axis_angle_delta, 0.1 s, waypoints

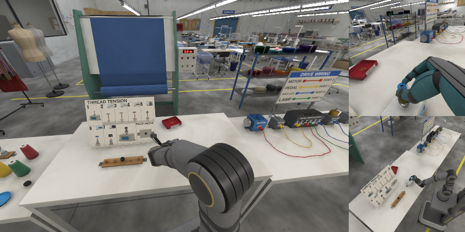R 498 -38 114, 77 0 -64, 0 -100 0, 6, tips 12 27 104, 13 52 105, 5 38 54. Base. Camera 21 126 636, 77 -30 -57, -37 -93 0

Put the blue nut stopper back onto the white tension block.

position: 0.0 0.0 -1.2; gripper: 0.0; thumb: 0.1 0.8 -0.2; index: 0.1 -0.7 -0.2; middle: 0.0 -0.1 0.1
base: 0.0 -0.1 0.0
